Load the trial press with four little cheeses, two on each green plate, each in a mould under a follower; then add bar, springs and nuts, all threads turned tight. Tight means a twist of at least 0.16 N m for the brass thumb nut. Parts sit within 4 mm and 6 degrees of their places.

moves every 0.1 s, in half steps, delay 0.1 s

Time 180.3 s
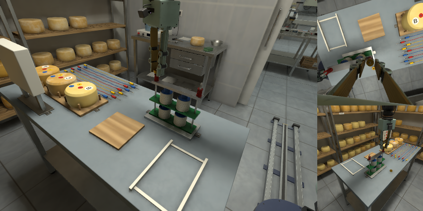C534 R507565409500600500441500581039e603424369

R500502500500416500500
R500500500500418500500
R500498500500418500500
R500500500500416500500
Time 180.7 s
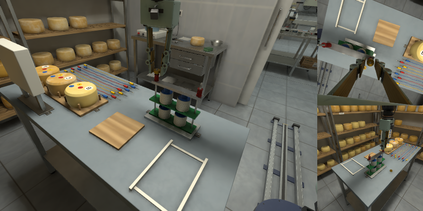C534 R507565409500600500405500532039e603424369

R500500500500418500500
R500500500500418500500
R500500500500418500500
R500500500501418502500
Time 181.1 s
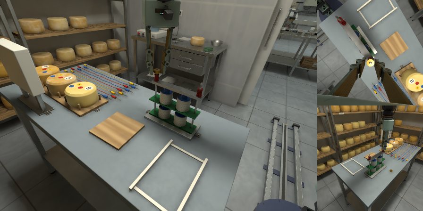C534 R507565409500600500406500465039e603424369

R500500500500416500500
R500500500500432500500
R500500500500464500500
hold
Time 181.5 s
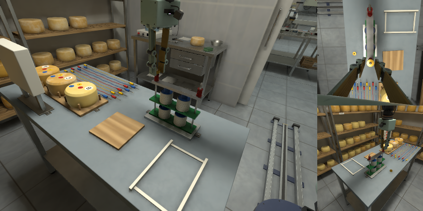C534 R507565409500600500435500424039e603424369

hold
R500500500500502500483
hold
hold
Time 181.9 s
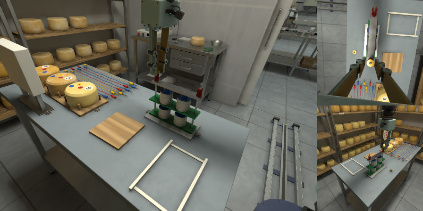C534 R507565409500600500438500422039e603424369

hold
R501500502
hold
hold
hold
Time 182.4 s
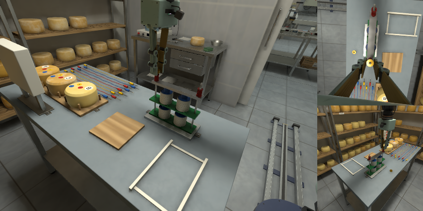C534 R507565408500600500438500422028e603424369

R501500502500534500500
R501500502500568500500
R501500502500584500500
R501500502500584500500
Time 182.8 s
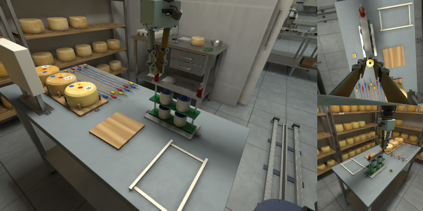C534 R507565408500600500417500444028e603424368

R501500502500584500500
R501500502500584500500
R501500502500584500500
R501500502500584500500
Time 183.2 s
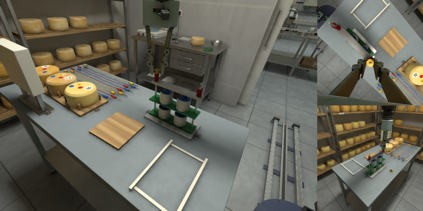C534 R507565408500600500400500502028e603424368

R503500503500586500500
R503500503500584500500
R502500501500584500500
R502500501500584500500
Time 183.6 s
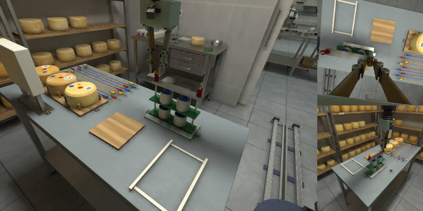C534 R506565408500600500419500559028e603424368

R502500501500586500500
R502500501500586500500
R502500501500584500500
R502500501500584500500
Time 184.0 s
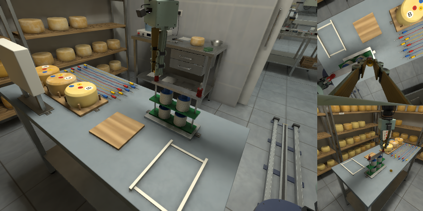C534 R506565408500600500475500597028e603424369

R502500501500584500500
R502500501500584500500
R502500501500584500500
R502500501500584500500
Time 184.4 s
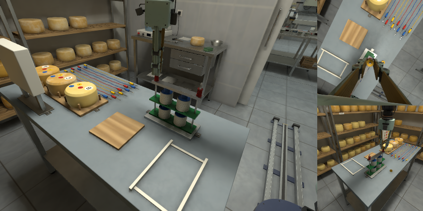C534 R506565408500600500534500594028e603424369

R502500501500586500500
R502500501500586500500
R502500501500584500500
R502498501500584500500
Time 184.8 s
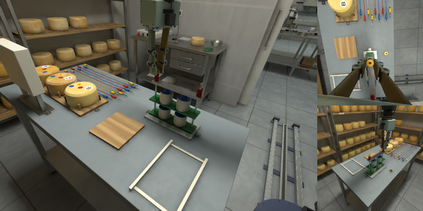C534 R506565409500600500578500563028e603424368

R502498501500584500500
R502498501500584500500
R502498501500584500500
R502498501500586500500
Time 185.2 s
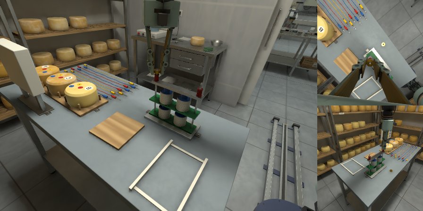C534 R507565409500600500600500500028e603424368

R502498501500584500500
R502498501500584500500
R502498501500584500500
R502498501500586500500
